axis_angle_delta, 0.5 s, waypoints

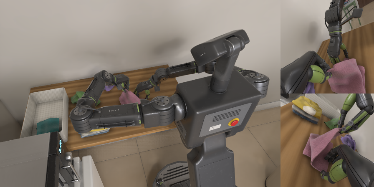R 423 198 921, -1 9 -100, 41 91 8, 34, tips 15 22 124, 21 71 126, 4 71 125, -12 72 121, -28 74 109. L 436 291 1017, 8 -15 -99, -51 85 -17, 0, tips 15 -38 125, 19 -53 126, 3 -49 126, -13 -48 122, -28 -49 109. Base. Camera -444 442 1863, 68 -19 -71, -29 -95 -3

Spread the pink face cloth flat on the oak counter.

right position: 0.0 0.0 -0.8; gripper: 3.4; thumb: 0.0 0.0 0.0; index: 0.0 0.0 -0.1; middle: 0.0 0.0 0.0; ring: 0.0 0.0 0.0; little: 0.0 0.0 0.0
left position: 0.0 0.0 0.0; rotation: -0.11 0.99 0.02 0.5; thumb: 0.3 -2.4 -1.0; index: 0.0 1.5 -0.6; middle: 0.1 0.9 -0.4; ring: 0.0 0.0 0.0; little: 0.0 0.0 0.0
base: 0.0 0.0 0.0
